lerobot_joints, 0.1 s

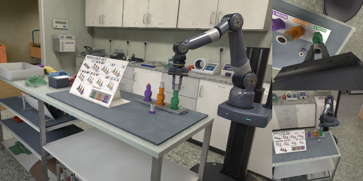R joints 34 31 82 0 68 111, 440 -259 155, 0 0 -100, -57 82 0, 23. Torso joints 499. Base. Camera 1486 324 421, -74 -63 -25, -66 75 6
{"j1.pos": 34.3, "j2.pos": 30.6, "j3.pos": 81.6, "j4.pos": 0.1, "j5.pos": 67.7, "j6.pos": 110.7, "grip.pos": 21, "t1.pos": 499.5, "forward.pos": 0.0, "left.pos": 0.0, "turn_left.pos": 0.0}

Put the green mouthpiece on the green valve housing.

{"j1.pos": 34.3, "j2.pos": 30.7, "j3.pos": 81.8, "j4.pos": 0.0, "j5.pos": 67.4, "j6.pos": 110.6, "grip.pos": 18, "t1.pos": 499.3, "forward.pos": 0.0, "left.pos": -0.2, "turn_left.pos": 0.0}
